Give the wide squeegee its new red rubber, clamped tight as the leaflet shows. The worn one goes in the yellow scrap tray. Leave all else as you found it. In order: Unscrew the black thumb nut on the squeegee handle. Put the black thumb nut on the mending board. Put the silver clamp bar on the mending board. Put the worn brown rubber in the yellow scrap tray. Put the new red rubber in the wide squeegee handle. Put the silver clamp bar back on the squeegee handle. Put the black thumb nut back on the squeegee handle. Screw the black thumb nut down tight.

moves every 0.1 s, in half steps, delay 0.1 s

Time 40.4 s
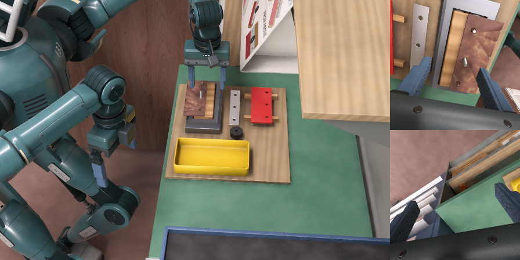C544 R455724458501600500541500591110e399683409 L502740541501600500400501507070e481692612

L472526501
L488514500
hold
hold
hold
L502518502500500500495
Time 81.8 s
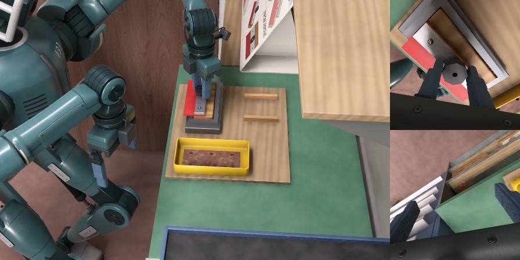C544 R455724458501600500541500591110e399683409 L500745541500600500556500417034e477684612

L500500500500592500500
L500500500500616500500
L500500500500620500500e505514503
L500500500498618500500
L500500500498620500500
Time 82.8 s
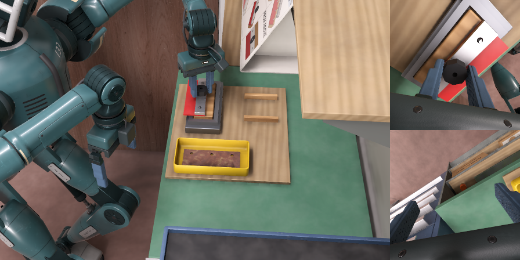C544 R455724458501600500541500591110e399683409 L500745541500600501404500472033e480690612

L500500502498618500500
L500500502498618500500
L500502502500618500500e502510502
L500502500500620500500
L500502500500618500500
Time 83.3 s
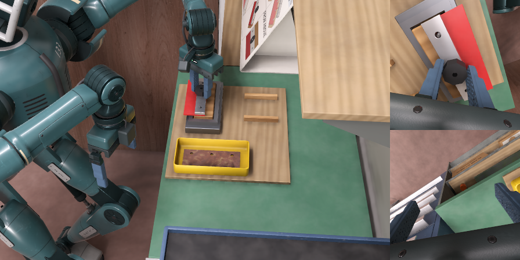C544 R455724458501600500541500591110e399683409 L500745541501600500433500574033e480693613

L502500500498620500500e502510502
L502500500498620500500
L500500500500620500500
L500502500500618500500e502506500
L500500500498618500500
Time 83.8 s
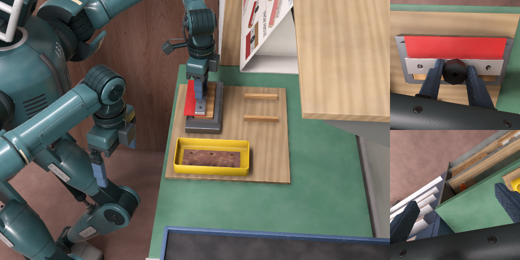C544 R455724458501600500541500591110e399683409 L500745541500600500538500592033e481696613

L500500500500612500500
L500500500500570500500
L500500500500524500500
hold
hold
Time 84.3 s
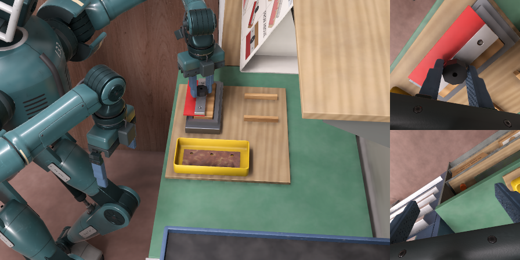C544 R455724458501600500541500591110e399683409 L500745541500600500591500541033e482698613

L500500498500494500510
L500500498500482500509
L500500500500444502500e498490498
L500500500500404502500
L500500500500386500500
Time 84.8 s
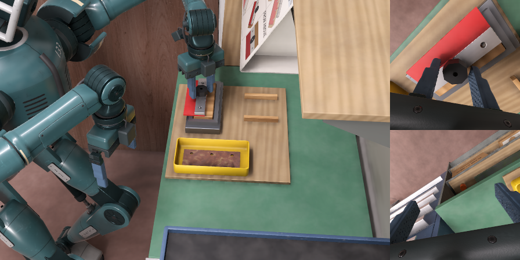C544 R455724458501600500541500591110e399683409 L500745541500600500581500558042e482697613

L500500500502384500500e496488503
L500500502502384500500
L500500500500384500500
L500500500500384500500e496490501
L500500500500384502500
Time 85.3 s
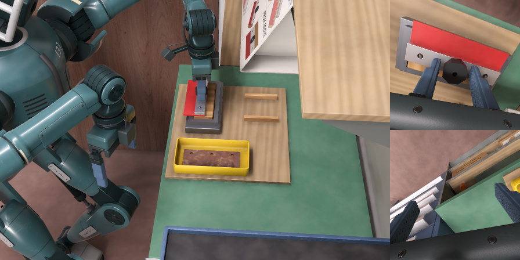C544 R455724458501600500541500591110e399683409 L500745541501600500486500599042e481695613

L500500500500382500500
L500500500500382500500e496486501
L500500500500384500500
L500500500500384500500
L500502500500384500500e496488499
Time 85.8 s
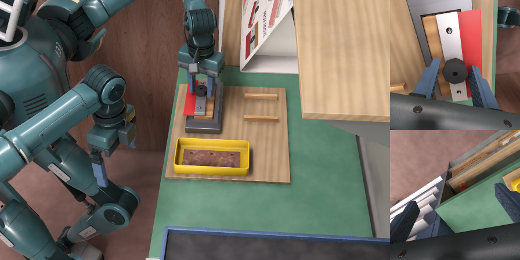C544 R455724458501600500541500591110e399682409 L500745541500600500402500522042e480691613

L500500500500382500500
L500498500500384500500
L500500500500384502500e495486497
L500500500500382502500
L500500500502384500500
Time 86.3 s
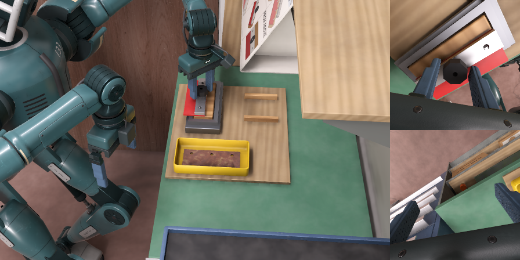C544 R455724458501600500541500591110e399683409 L500746541500600500428500430042e479688613

L500500502502384500500
L500500500500384500500e493482497
L500500500500384500500
L500500500500392500460
L500500500500428500460
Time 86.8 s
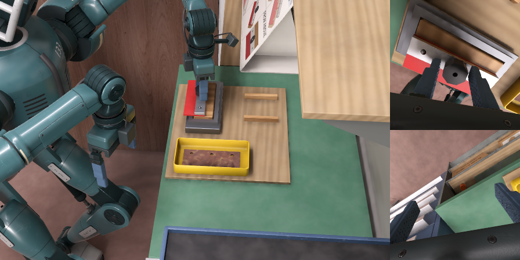C544 R455724458501600500541500591110e399683409 L500745541500600500529500404042e477685612

L500500500500474500461
L500500500500538500500
L500500500500592500500e504508499
L500500500500616500500
L500500500500618500500
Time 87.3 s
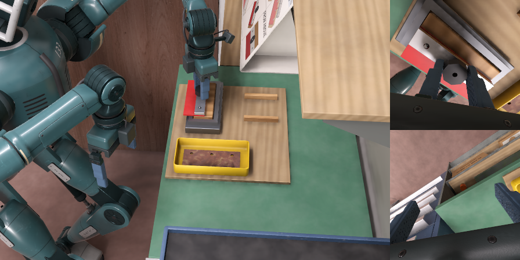C544 R455724458501600500541500591110e399683409 L500746541500600500527500404033e478685612

L500500500500618500500e504512501
L500500502500618500500
L500500502500620500500
L500500502500618500500e505512503
L500500502498618500500
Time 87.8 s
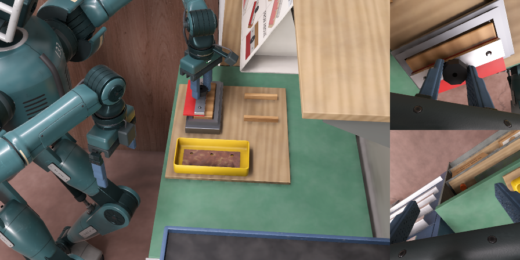C544 R455724457501600500541500591110e399683409 L500746541500600500425500433033e479689612

L500500500498618500500
L500500500500620500500e502508502
L500500500500620500500
L500500502498618500500
L500500502498620500500e501510504
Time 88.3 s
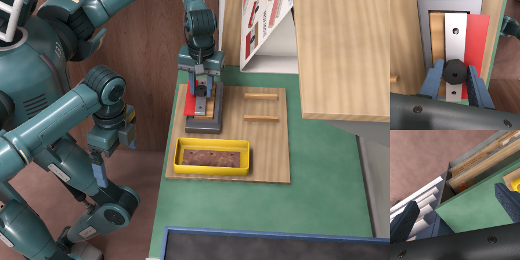C544 R455724458501600500541500591110e399683409 L500746541500600501407500538033e480692613

L500500500498620500500
L500502500500618500500
L500502500500618500500e502508502
L500500500498620500500
L500500500498620500500
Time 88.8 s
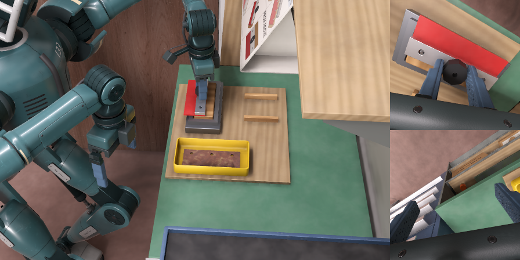C544 R455724458501600500541500591110e399683409 L500746541501600501493499600033e481695613

L500500500498620500500e502508500
L500500500498620500500
L500500500498612500500
L500500500500568500500
L500500498500524500500
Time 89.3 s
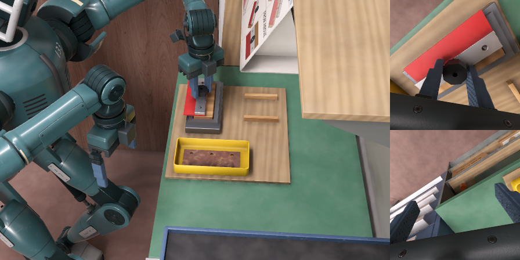C544 R455724458501600500541500591110e399683409 L500746541500600500586500551033e482698613

hold
hold
L500500500500494500510
L500500500500482500509
L500500500500452502500e498492500
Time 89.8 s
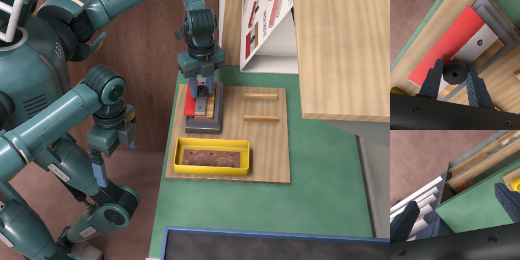C544 R455724458501600500541500591110e399683409 L500746541500600500590500543034e482698613

L500500500500420502500
L500500500500404500500
L500500500500404500500e496490501
L500500500500402500500
L500500500500402500500
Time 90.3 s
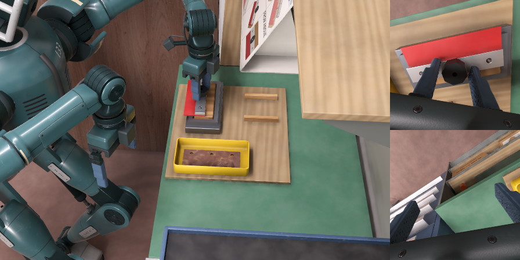C544 R455724458500600500541500591110e399683409 L500746541500600500541500591042e481696613

L500500500500402500500
L500500500500402502500e498488498
L500500500500404502500
L500500500502410500460
L500500500502442500460
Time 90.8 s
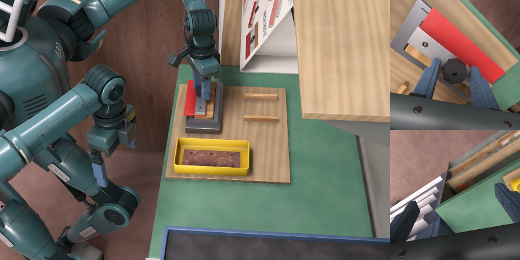C544 R455724458501600500541500591110e399683409 L500746541500600500452500588042e481694613

L500500500500480500462
hold
L500500500500508500500
L500500500500544500500
L500500500498582500500e500504502
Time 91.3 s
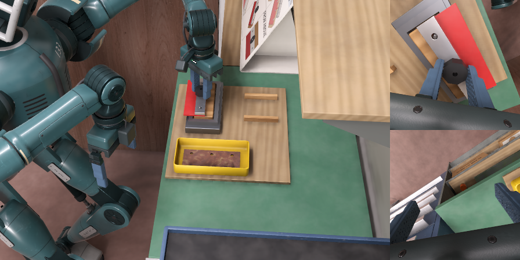C544 R455724458501600500541500591110e399683409 L500746541500600500433500574033e481693613

L500500500498584500500
L500500500500570500500
L500500500500562498500
L500500500500560498500
L500500500500562500500
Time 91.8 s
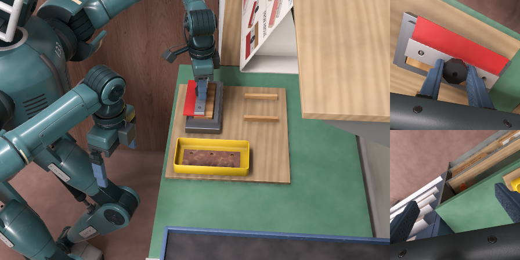C544 R455724458501600500541500591110e399683409 L500746541500600500493500600032e481695613

L500500500498558500500e498500502
L500500500498538500500
hold
hold
L500500500500506500512
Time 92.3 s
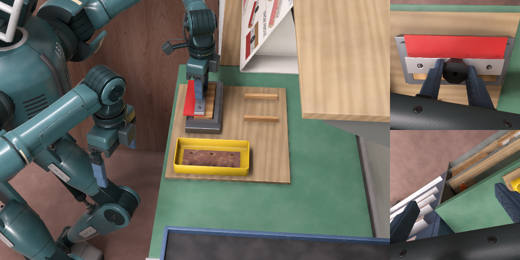C544 R455724458501600500541500591110e399683409 L500746541500600500529500596032e481696613

hold
hold
hold
L500496500500500500526
L500480500
